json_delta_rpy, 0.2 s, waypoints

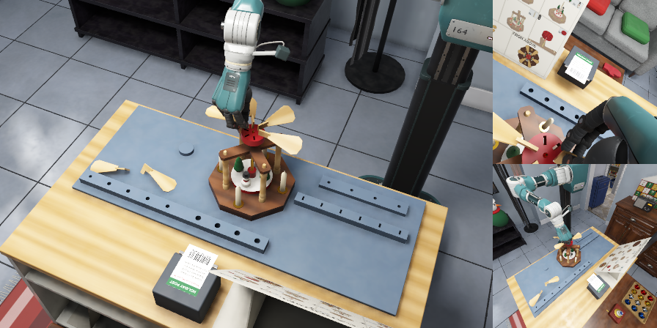R 472 -427 1062, -19 12 -98, 98 -4 -19, 0, tips 15 40 124, 23 54 125, 6 54 125, -10 42 56, -22 42 51. Base. Camera 1255 -86 1948, -58 -25 -78, -40 92 1

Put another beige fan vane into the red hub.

{"arm": {"position": {"x": 0.3, "y": 0.3, "z": -3.0}, "rotation": {"roll": 0.0, "pitch": 0.1, "yaw": 0.1}, "thumb": {"thumb_x": 1.6, "thumb_y": 14.8, "thumb_z": -5.4}, "index": {"index_x": -1.6, "index_y": -7.8, "index_z": -2.9}, "middle": {"middle_x": -0.3, "middle_y": -6.1, "middle_z": -2.8}, "ring": {"ring_x": -0.1, "ring_y": 0.2, "ring_z": -0.1}, "little": {"little_x": 0.7, "little_y": -0.8, "little_z": 0.6}}, "base": {"forward": -0.1, "left": -0.9, "turn_left": 0.0}}
